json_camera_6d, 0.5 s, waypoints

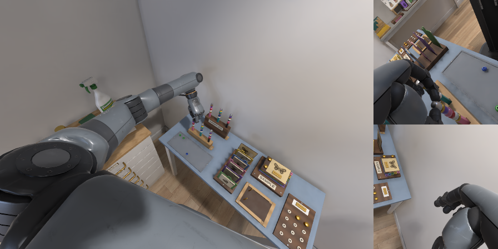R 708 230 74, 1 80 60, 13 -59 80, 96, tips 17 -13 122, 29 106 123, 6 107 125, -18 107 121. L 46 -31 777, 1 60 80, -55 -67 50, 2, tips 17 -32 107, 25 -57 109, 6 -45 64, -14 -42 57. Base. Head 22 53. Camera 1559, 0 -60 -80
{"right": {"position": [0.708, 0.230, 0.074], "rotation": [-0.992, -0.065, 0.110, 0.127, -0.592, 0.796], "gripper": 0.096, "thumb": [0.017, -0.013, 0.122], "index": [0.029, 0.106, 0.123], "middle": [0.006, 0.107, 0.125], "ring": [-0.018, 0.107, 0.121]}, "left": {"position": [0.046, -0.031, 0.777], "rotation": [-0.837, 0.442, -0.322, -0.547, -0.670, 0.502], "gripper": 0.002, "thumb": [0.017, -0.032, 0.107], "index": [0.025, -0.057, 0.109], "middle": [0.006, -0.045, 0.064], "ring": [-0.014, -0.042, 0.057]}, "base": [0.000, 0.000, 0.000], "head": [0.381, 0.923]}

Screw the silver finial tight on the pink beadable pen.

{"right": {"position": [0.707, 0.230, 0.073], "rotation": [-0.992, -0.064, 0.111, 0.127, -0.597, 0.792], "gripper": 0.096, "thumb": [0.017, -0.013, 0.122], "index": [0.029, 0.106, 0.124], "middle": [0.006, 0.107, 0.125], "ring": [-0.018, 0.107, 0.121]}, "left": {"position": [0.043, -0.035, 0.781], "rotation": [-0.369, 0.745, -0.556, -0.929, -0.299, 0.217], "gripper": 0.010, "thumb": [0.017, -0.027, 0.107], "index": [0.026, -0.065, 0.109], "middle": [0.006, -0.044, 0.068], "ring": [-0.014, -0.041, 0.060]}, "base": [0.000, 0.000, 0.000], "head": [0.380, 0.922]}
